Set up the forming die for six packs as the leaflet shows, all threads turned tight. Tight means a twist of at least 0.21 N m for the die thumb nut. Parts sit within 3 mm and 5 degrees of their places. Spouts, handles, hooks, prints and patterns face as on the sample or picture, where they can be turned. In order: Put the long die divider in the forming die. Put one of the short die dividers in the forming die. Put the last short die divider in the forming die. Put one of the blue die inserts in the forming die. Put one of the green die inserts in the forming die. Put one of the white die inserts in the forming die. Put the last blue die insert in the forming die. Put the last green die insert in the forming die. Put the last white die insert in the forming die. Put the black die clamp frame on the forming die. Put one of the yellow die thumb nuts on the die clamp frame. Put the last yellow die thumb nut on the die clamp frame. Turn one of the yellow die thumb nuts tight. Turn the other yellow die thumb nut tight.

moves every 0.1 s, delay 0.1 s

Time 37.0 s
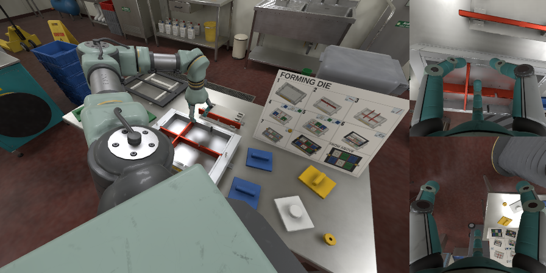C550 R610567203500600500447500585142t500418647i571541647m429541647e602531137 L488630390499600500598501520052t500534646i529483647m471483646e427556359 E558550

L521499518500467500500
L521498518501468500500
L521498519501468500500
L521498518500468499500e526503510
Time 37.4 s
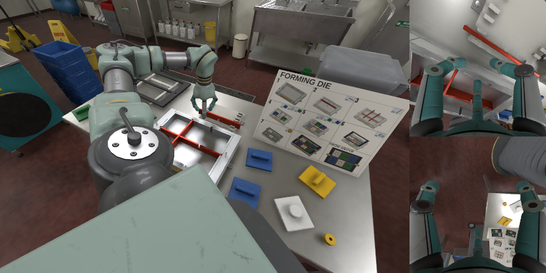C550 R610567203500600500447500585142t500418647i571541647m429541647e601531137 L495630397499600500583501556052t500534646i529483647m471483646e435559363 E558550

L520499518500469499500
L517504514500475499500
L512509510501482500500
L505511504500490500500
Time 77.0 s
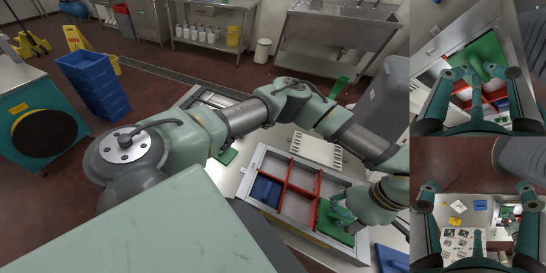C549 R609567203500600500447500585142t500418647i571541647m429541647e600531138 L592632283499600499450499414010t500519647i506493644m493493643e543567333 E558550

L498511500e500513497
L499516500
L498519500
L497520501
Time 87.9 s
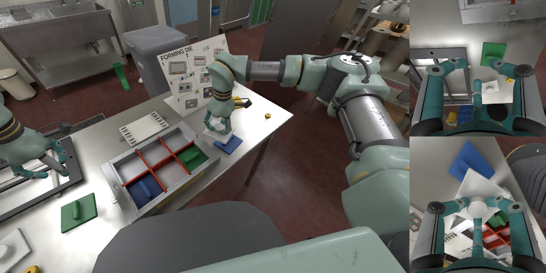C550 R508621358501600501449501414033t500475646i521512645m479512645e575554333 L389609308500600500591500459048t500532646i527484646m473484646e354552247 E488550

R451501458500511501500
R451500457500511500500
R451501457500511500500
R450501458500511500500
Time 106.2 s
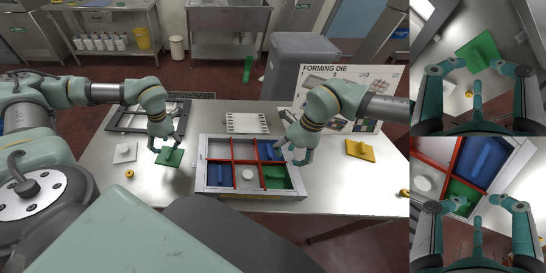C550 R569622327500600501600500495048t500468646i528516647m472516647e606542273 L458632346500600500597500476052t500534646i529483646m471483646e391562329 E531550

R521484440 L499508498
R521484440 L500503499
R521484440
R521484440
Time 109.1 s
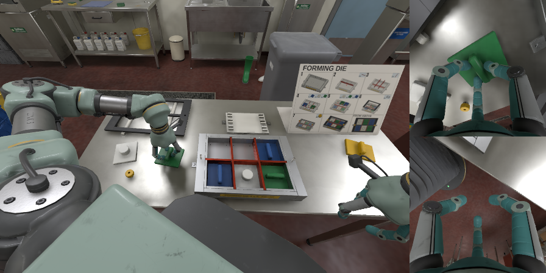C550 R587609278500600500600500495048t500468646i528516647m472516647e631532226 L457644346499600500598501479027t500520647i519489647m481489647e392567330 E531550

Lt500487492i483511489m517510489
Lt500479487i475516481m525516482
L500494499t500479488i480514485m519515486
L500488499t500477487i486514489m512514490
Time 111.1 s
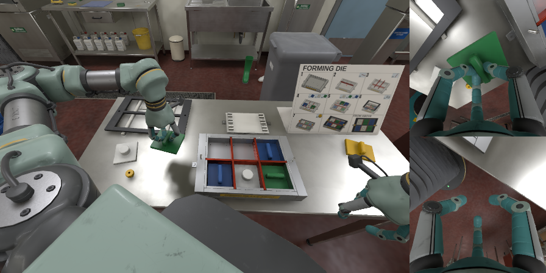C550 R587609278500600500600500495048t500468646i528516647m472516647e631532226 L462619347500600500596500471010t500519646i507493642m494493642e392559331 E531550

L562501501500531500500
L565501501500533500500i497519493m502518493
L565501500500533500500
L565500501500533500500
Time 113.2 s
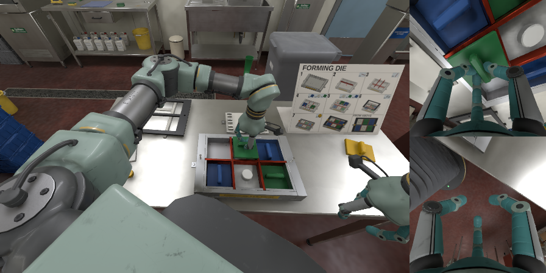C550 R587609278500600500600500495048t500468646i528516647m472516647e630532225 L535631350499600500497500400010t500520646i507494643m493494642e466562352 E531550

hold
L497499500
L499502499
L499506499
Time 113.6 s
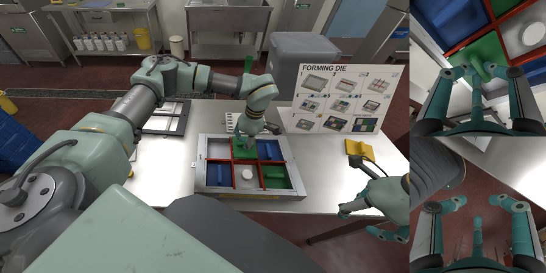C550 R587609278500600500600500495048t500468646i528516647m472516647e630532225 L535631350499600500497500400010t500520646i507494643m493494642e465563352 E531550

L499512499
L499516499
L499519499
L499518499
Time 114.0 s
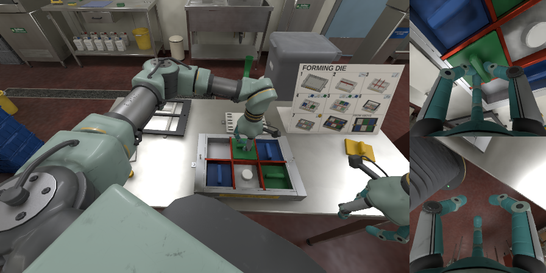C550 R587609278500600500600500495048t500468646i528516647m472516647e630532225 L535635350499600500497499400010t500520646i507494643m493494642e465565352 E531550

L499513499
L499507499
hold
hold
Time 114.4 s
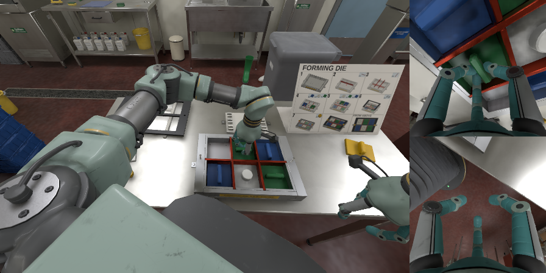C550 R587609278500600500600500495048t500468646i528516647m472516647e630532225 L535641350499600500497500400010t500520646i507494643m493494642e466568351 E531550

hold
hold
hold
L498498500
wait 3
L499499499t500479488i496511495m503510496
Lt500492497i499504499m501504499
L499498499t500501500i501500500m499500500
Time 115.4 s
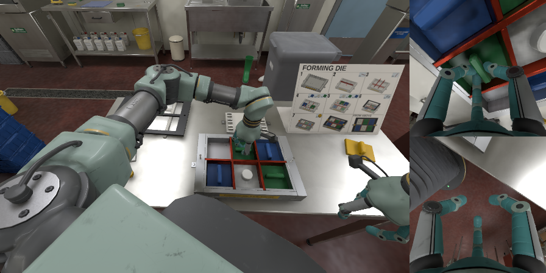C550 R587609278500600500600500495048t500468646i528516647m472516647e630532225 L534641350499600500497500400010t500519646i507493643m493493643e466568351 E531550

Lt500503500i502499500m498499500
Lt500503500i503499500m497499500
Lt500503500i504499500m496499500
Lt500512500i516493502m484493502
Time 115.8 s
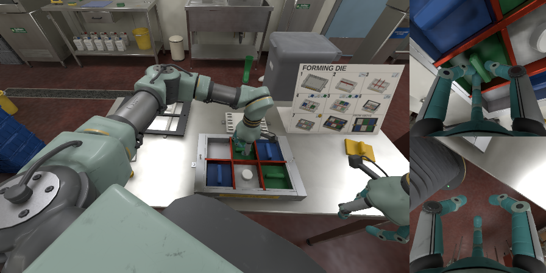C550 R587609278500600500600500495048t500468646i528516647m472516647e630532225 L535641350499600500497500400016t500523646i509492643m491492643e466568351 E531550

Lt500510500i516493503m484493503
Lt500505500i514494503m486494503
Li508497502m492497502
Lt500499500
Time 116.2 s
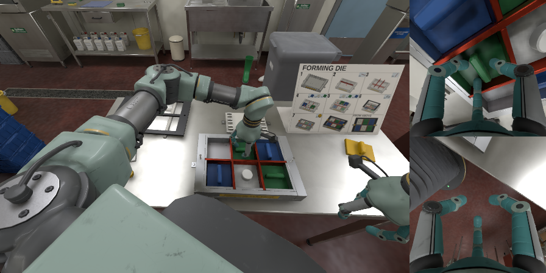C550 R587609278500600500600500495048t500468646i528516647m472516647e630532226 L535641350499600500497500400044t500532646i524485646m476485646e466568351 E531550

Lm497499501
L498496500m497499501
L498487500500500499500i502499500m496499501
L496476500
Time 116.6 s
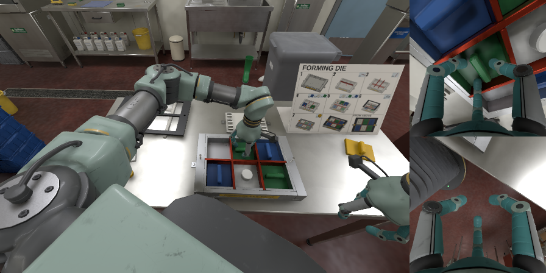C550 R587609278500600500600500495048t500468646i528516647m472516647e630532226 L534640350499600500497500400046t500532646i527485647m474485647e466568351 E531550

L489465499500498499500m498499500
L479460499500495500500m500500499
L462465499500491500500m501500500
L446474500500488500500m501500500
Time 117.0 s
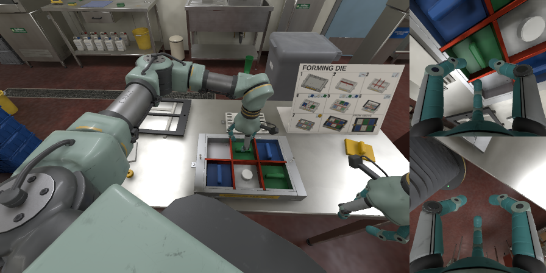C550 R587609278500600500600500495048t500468646i528516647m472516647e630532225 L530629350500600500500500400049t500532646i528484646m472484646e462562352 E531550

L435485500500486500500
L431491500500485500500e435500496
L431496500500484501500e435502492
L431498500500484501500e434505487
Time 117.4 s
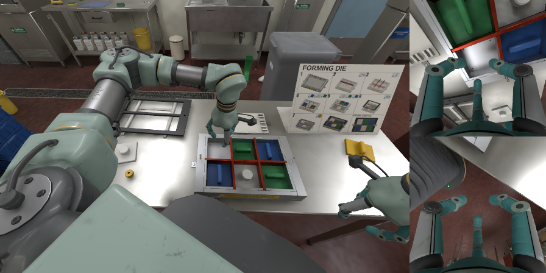C550 R587609278500600500600500495048t500468646i528516647m472516647e631532225 L509624350501600500517500401049t500532646i528484646m472484647e442558353 E531550

L432499500500484501500e434502483
L432499500500484500500e434500478
L431500499499484500500
L432498499499484500500
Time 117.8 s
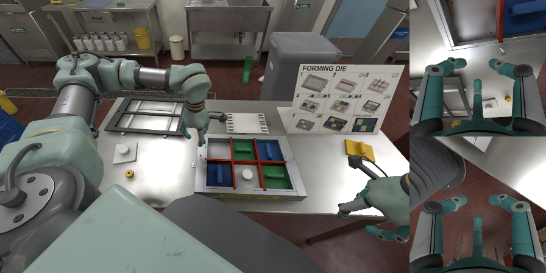C550 R587609278500600500600500495048t500468646i528516647m472516647e631532226 L485624350500600500536500407049t500532646i528484646m472484647e418559347 E531550

L432498499500484501500
L432499499500484501500
R500499499 L432499500500484501500
L432498500500484500500
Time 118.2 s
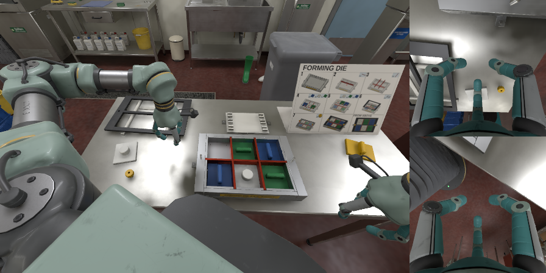C550 R587609278500600500600500495048t500468646i528516647m472516647e631532226 L462624351500600500553500415049t500532646i528484646m472484647e396558335 E531550

L432498500500484500500
L432499499500484500500
L433501499500485501500
L433503499500485501500
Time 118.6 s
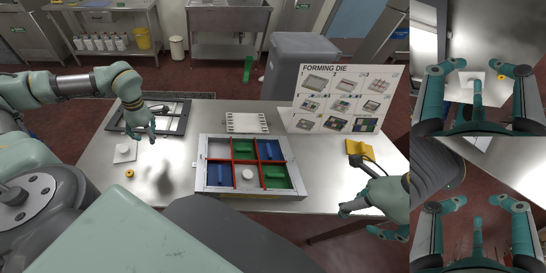C550 R587609278500600500600500495048t500468646i528516647m472516647e631532226 L438624351501600500568499427049t500532646i528484646m472484647e379556318 E531550

L435509499500485501500
L438516499500485500500
L453523499500489500500
L470526499501493501500e494502489
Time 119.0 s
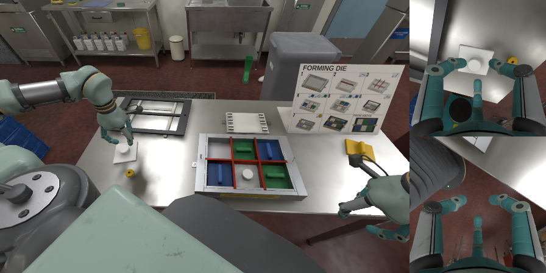C550 R587609278500600500600500495048t500468646i528516647m472516647e631532226 L416628351501600499580499441049t500532646i528484646m472484647e369555302 E531550

L487521499e499504499
L495514499e501504503
L500505499e501501504
L501502498500500500500e501500504
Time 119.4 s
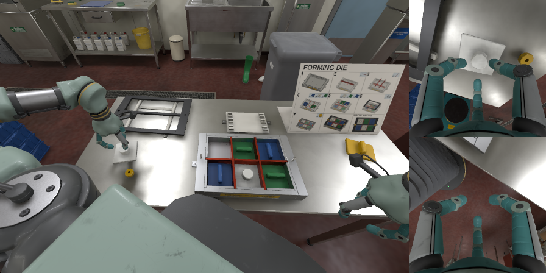C550 R587608278500600500600500495048t500468646i528516647m472516647e631532226 L410635351500600500583500444049t500532646i528484646m472484647e368555299 E531550

Le501500503
hold
L500499499
hold
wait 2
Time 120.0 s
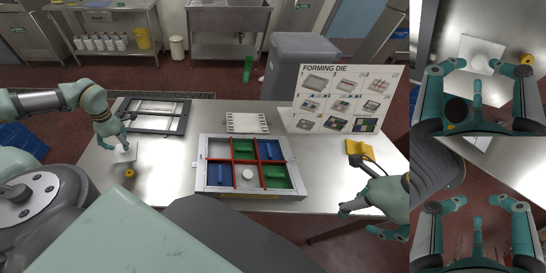C550 R587609278500600500600500495048t500468646i528516647m472516647e631532226 L410636351500600500583500444049t500532646i528484646m472484647e368555299 E531550

hold
L501498498
L502498498
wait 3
L502507498t500505500i504498500m496498500
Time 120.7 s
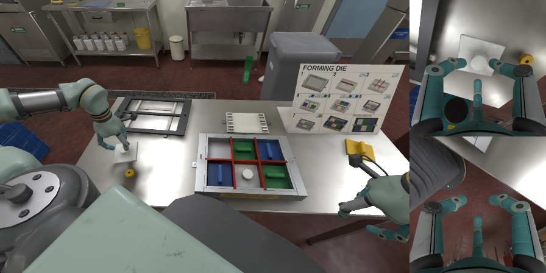C550 R587609278500600500600500495048t500468646i528516647m472516647e631532226 L411636351500600500583500444049t500532646i528484646m472484647e368555299 E531550

L503516497t500506500i505497500m495497500
L503522497500500499500
L502521498
L501513499
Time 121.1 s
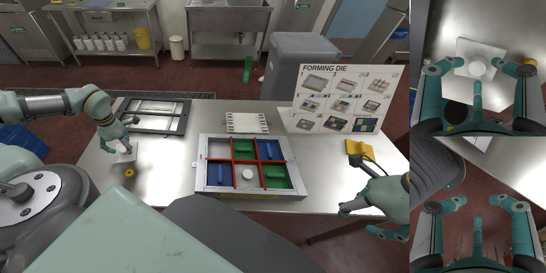C550 R587609278500600500600500495048t500468646i528516647m472516647e631532226 L412641351500600500583500444059t500537646i532481647m468481647e369555301 E531550

hold
L500500498
hold
hold
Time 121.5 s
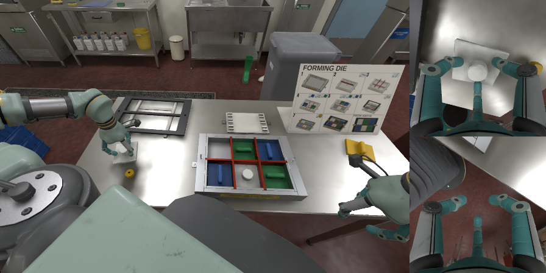C550 R587609278500600500600500495048t500468646i528516647m472516647e631532226 L412644351501600500583499444060t500538646i533481647m467481647e369556302 E531550

Lt500496500i496502500m504502500
Lt500488500i490506500m511506500
Li490506500
Lt500498500i498501500m502501500
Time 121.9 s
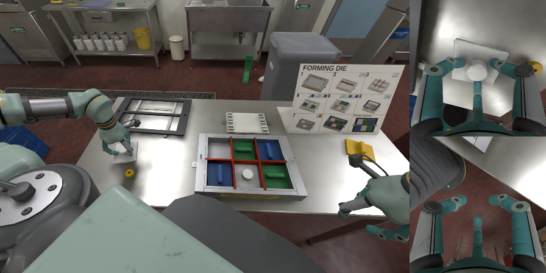C550 R587609278500600500600500495048t500468646i528516647m472516647e631532226 L412644351501600500583499444047t500531647i528484647m473484647e369556302 E531550

Lt500493498i491505497m509506497
Lt500485494i481511491m519511491
Lt500477490i472516485m528516484
Li474515485m527515484
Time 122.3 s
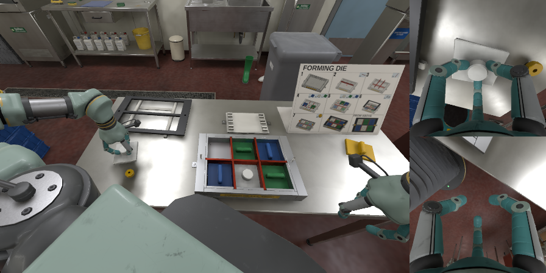C550 R587609278500600500600500495048t500468646i528516647m472516647e631532226 L412644351501600500583499444034t500525645i522488645m478488646e369556302 E531550

L501497499i475514486m525514485
L501492499t500481492i476514487m524514487
L501486499t500482492m524513487
L500479499i477513487
L500475498m523513487
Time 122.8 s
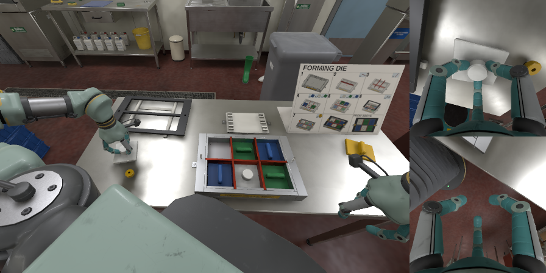C550 R587609278500600500600500495048t500468646i528516647m472516647e631532226 L412643351501600500583499444034t500525645i522488645m479488646e369556302 E531550

L500471498i477513488
L500472498e497500495
L500479499e499501498
Le500502500
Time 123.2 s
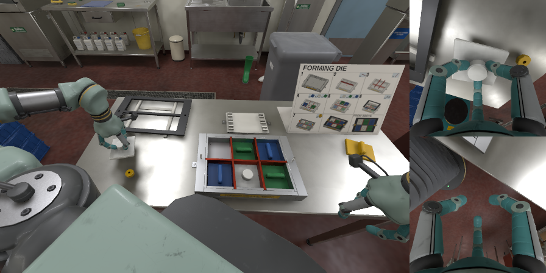C550 R587609278500600500600500495048t500468646i528516647m472516647e631532226 L412634351501600500583499444034t500524645i522487645m479488646e368554299 E531550

Lt500483493i478513488m523512488
hold
hold
L507485498
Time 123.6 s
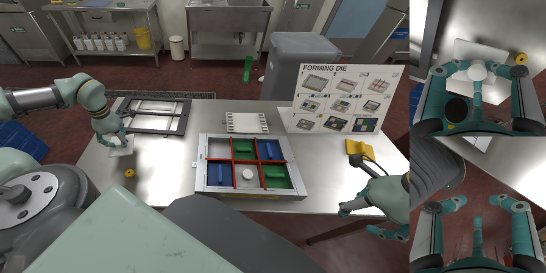C550 R587609278500600500600500495048t500468646i528516647m472516647e631532226 L412632351501600500583499444034t500525645i522488645m479488646e368555298 E531550

L515472498500501500500
L533466498501502500500m522512489
L548470498500504500500i478512489
L561479498500505500500t500484493i479512489m521512489
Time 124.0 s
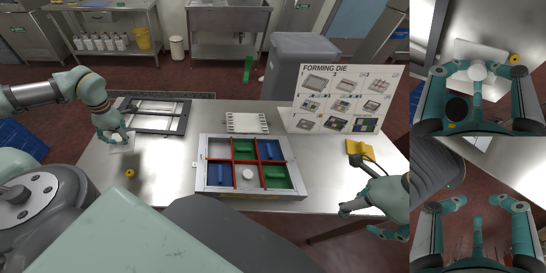C550 R587609278500600500600500495048t500468646i528516647m472516647e631532226 L416625351501600500582499443034t500525646i522488645m479488646e369554300 E531550

L566486498500505500500
L568493498500504500500
L567496497500504500500
L567498497500505500500e544503553
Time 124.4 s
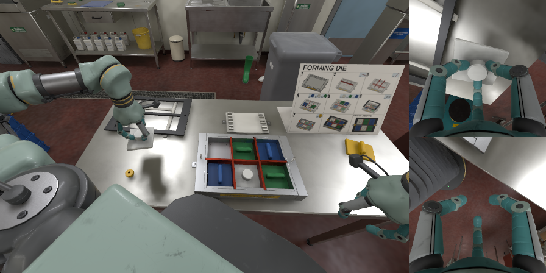C550 R587609278500600500600500495048t500468646i528516647m472516647e631532226 L438620350500600500579500439034t500525645i522487645m479488646e377556315 E531550

L568498496501505500500
L568498497501505500500
L568498497501505500500
L568499498500505499500
